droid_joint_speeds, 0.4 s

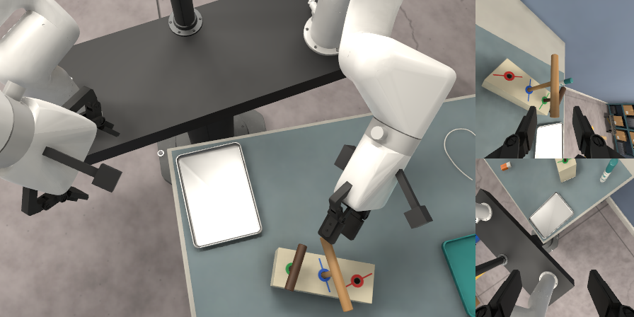R joints 38 -42 -20 126 2 86 -21, 339 -235 1129, 2 30 -95, 68 -70 -21, 89. L joints 44 -10 -16 136 92 15 -46, 534 87 1007, 55 -61 -56, -6 -70 71, 52. Camera 573 -105 1698, -28 10 -95, 35 94 0

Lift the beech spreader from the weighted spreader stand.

[0.00, 0.00, 0.00, 0.00, 0.00, 0.00, 0.00, 0.00, 0.02, 0.27, 0.02, -0.20, 0.23, 0.01, -0.17, 0.42]
